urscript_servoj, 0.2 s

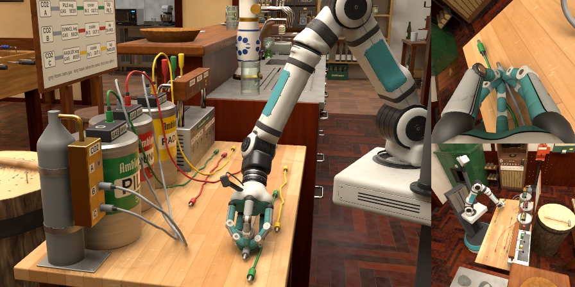R joints -48 26 128 87 42 37, 257 470 21, -29 67 -68, 27 -63 -73, 10, tips 0 -12 142, 9 -3 142, 10 9 144, -10 8 144, -9 -4 142. Torso joints 513. Base. Camera -281 1355 547, 56 -79 -27, -82 -58 0
servoj([-0.8373, 0.4577, 2.2272, 1.5248, 0.7308, 0.6459])
rq_move(239)
set_thumb([0.000, -0.012, 0.142])
set_index([0.009, -0.003, 0.142])
set_middle([0.010, 0.009, 0.144])
set_ring([-0.010, 0.008, 0.144])
set_little([-0.009, -0.004, 0.142])
set_torso([0.513])
set_base([0.000, 0.000, 0.0000])

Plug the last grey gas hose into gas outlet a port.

servoj([-0.8380, 0.4589, 2.2274, 1.5301, 0.7307, 0.6410])
rq_move(255)
set_thumb([0.000, -0.006, 0.138])
set_index([-0.003, 0.001, 0.134])
set_middle([-0.002, -0.002, 0.134])
set_ring([0.002, -0.002, 0.134])
set_little([0.003, 0.001, 0.134])
set_base([0.000, 0.000, -0.0001])
